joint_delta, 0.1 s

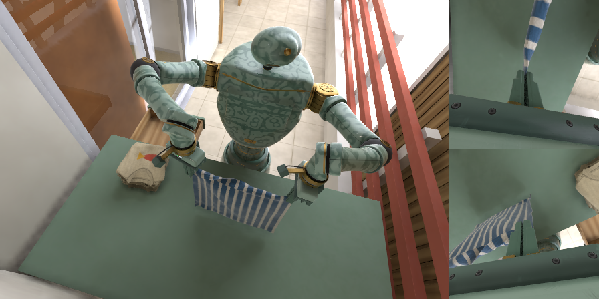R joints 133 30 -107 83 153 -110 105, 537 -160 1141, 5 7 -100, -34 -94 -8, 2. L joints 108 34 -68 87 -134 135 95, 537 167 1140, 10 -15 -98, -99 1 -10, 3. Torso joints 286. Base. Camera 886 12 1811, -57 -11 -82, -25 97 5

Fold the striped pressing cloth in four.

R494535499582460543522498 L461527520577497489549501 B500500500
